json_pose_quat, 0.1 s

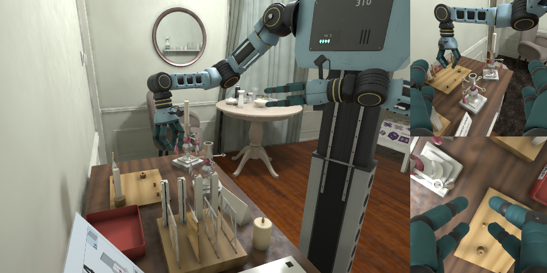R 432 -415 989, 0 23 -97, 100 6 1, 23, tips 19 -20 131, 19 20 131, -19 20 131, -19 -20 131. L 267 -98 1188, 7 -98 -17, -100 -8 0, 112, tips 19 66 131, 19 -66 131, -19 -66 131, -19 66 131. Base. Camera 926 262 1306, -66 -68 -32, -71 70 0
{"right": {"position": [0.432, -0.415, 0.989], "rotation": [0.079, -0.681, -0.723, -0.084], "gripper": 0.023, "thumb": [0.019, -0.020, 0.131], "index": [0.019, 0.020, 0.131], "middle": [-0.019, 0.020, 0.131], "ring": [-0.019, -0.020, 0.131]}, "left": {"position": [0.267, -0.098, 1.188], "rotation": [0.437, 0.562, -0.521, 0.471], "gripper": 0.112, "thumb": [0.019, 0.066, 0.131], "index": [0.019, -0.066, 0.131], "middle": [-0.019, -0.066, 0.131], "ring": [-0.019, 0.066, 0.131]}, "base": [0.000, 0.000, 0.000]}

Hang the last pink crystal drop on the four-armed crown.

{"right": {"position": [0.465, -0.430, 0.993], "rotation": [0.052, -0.836, -0.537, -0.097], "thumb": [0.019, -0.019, 0.131]}}
